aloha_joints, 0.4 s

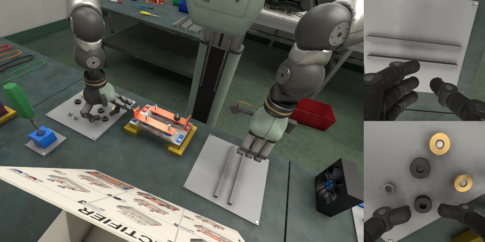R joints 99 28 -122 86 -63 9 -2, 576 -197 18, -1 0 -100, -87 50 1, 30, tips 0 -25 129, 23 102 130, 0 23 131, -23 101 131. L joints 111 47 -118 104 -74 11 148, 525 281 119, 0 -1 -100, -100 -5 0, 13, tips 0 16 145, 23 -15 146, 0 -15 147, -23 -15 147. Torso joints 726. Base. Camera 903 200 517, -66 -23 -72, -44 89 12
[1.932, 0.817, -2.058, 1.809, -1.295, 0.190, 2.575, 0.11, 0.000, 0.016, 0.145, 0.023, -0.015, 0.146, 0.000, -0.015, 0.147, -0.023, -0.015, 0.147, 1.720, 0.489, -2.127, 1.505, -1.095, 0.164, -0.032, 0.24, 0.000, -0.025, 0.129, 0.023, 0.102, 0.130, 0.000, 0.023, 0.131, -0.023, 0.101, 0.131, 0.726, 0.000, 0.000, 0.000]

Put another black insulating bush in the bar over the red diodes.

[1.932, 0.817, -2.058, 1.809, -1.295, 0.190, 2.575, 0.11, 0.000, 0.017, 0.145, 0.023, -0.015, 0.147, 0.000, -0.015, 0.147, -0.023, -0.015, 0.147, 1.700, 0.485, -2.132, 1.492, -1.080, 0.153, -0.040, 0.24, 0.000, -0.024, 0.129, 0.023, 0.102, 0.130, 0.000, 0.023, 0.131, -0.023, 0.103, 0.129, 0.726, 0.000, 0.000, 0.000]
